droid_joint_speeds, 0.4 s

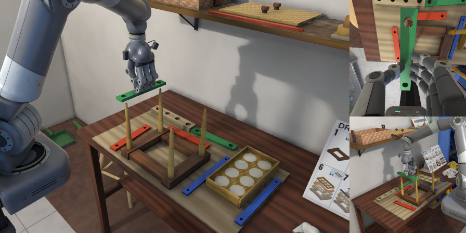R joints 51 24 67 106 -46 78 95, 544 32 304, 0 0 -100, -4 -100 0, 12, tips 0 -19 176, 30 16 178, 0 16 178, -30 16 178. Torso joints 752. Camera -133 -742 786, 64 56 -52, 66 -75 2

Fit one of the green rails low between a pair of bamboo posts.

[0.04, 0.04, -0.05, 0.12, 0.01, -0.19, 0.03, 1.00, 0.000, 0.000, 0.000, 0.000, 0.000, 0.000, 0.000, 0.000, 0.000, 0.000, 0.000, 0.000, 0.000]
